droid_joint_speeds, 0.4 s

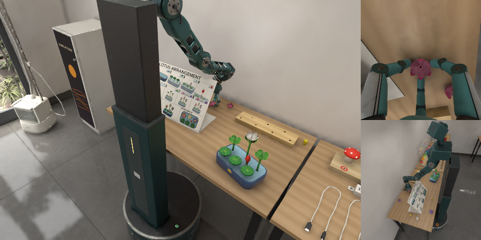R joints 12 30 40 24 -103 36, 460 -38 24, 0 1 -100, 64 -77 -1, 47, tips 0 -33 152, 27 16 152, -28 16 151. Torso joints 820. Base. Camera -657 -674 845, 62 50 -61, 63 -77 1

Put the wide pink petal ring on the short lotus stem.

[0.01, -0.11, 0.40, -0.02, -0.28, 0.05, 0.78, 0.000, 0.004, -0.001, 0.000, 0.000, 0.000, 0.000, 0.000, 0.000, 0.000, 0.000, 0.000, 0.000]
